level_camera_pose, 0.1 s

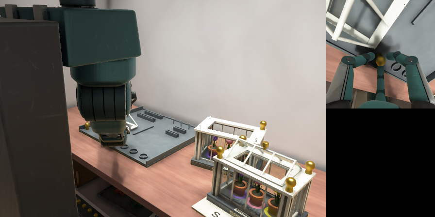R -212 537 1100, 16 99 0, 83 -14 -54, 34, tips 0 -26 152, 22 12 152, -22 13 152. Base. Camera 573, 1 34 94, 100 -2 0
R447634525516599500583486446034t500500500i500500500m500500500 B500500500

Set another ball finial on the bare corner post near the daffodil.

R447634525516599500583486446032t500502500i498499500m502499500
